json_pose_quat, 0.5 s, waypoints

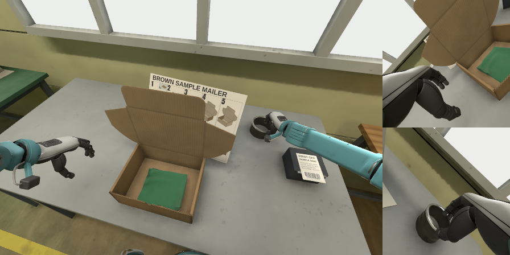R 619 -348 906, 34 -3 -94, 94 -7 34, 32, tips 15 23 124, 21 70 126, 4 71 125. L 373 341 1013, 0 0 -100, -94 34 0, 60, tips 15 -9 125, 21 -84 125, 4 -84 125. Base. Head 0 48. Camera 116 0 1466, 67 0 -74, 0 -100 0
{"right": {"position": [0.619, -0.348, 0.906], "rotation": [0.129, 0.722, 0.669, 0.119], "gripper": 0.032, "thumb": [0.015, 0.023, 0.124], "index": [0.021, 0.070, 0.126], "middle": [0.004, 0.071, 0.125]}, "left": {"position": [0.373, 0.341, 1.013], "rotation": [0.001, -0.576, 0.818, -0.001], "gripper": 0.060, "thumb": [0.015, -0.009, 0.125], "index": [0.021, -0.084, 0.125], "middle": [0.004, -0.084, 0.125]}, "base": [0.000, 0.000, 0.000], "head": [0.001, 0.840]}

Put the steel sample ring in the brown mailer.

{"right": {"position": [0.619, -0.348, 0.857], "rotation": [0.126, 0.722, 0.670, 0.117], "index": [0.021, 0.070, 0.125], "middle": [0.004, 0.071, 0.126]}, "left": {"position": [0.372, 0.341, 1.013], "thumb": [0.015, -0.009, 0.124], "index": [0.021, -0.085, 0.125]}, "base": [0.000, 0.001, 0.000]}
